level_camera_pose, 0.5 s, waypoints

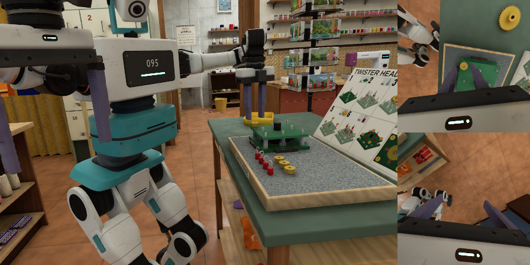R -208 115 361, 0 100 0, -57 0 -82, 128. L 190 206 896, 0 100 0, 93 0 37, 42. Base. Camera 333, -2 28 96, 100 6 0
R448529340500600500443500418128 L547551474500600500593500537042 B500500500

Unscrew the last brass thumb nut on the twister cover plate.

L548558474500600500599500517002
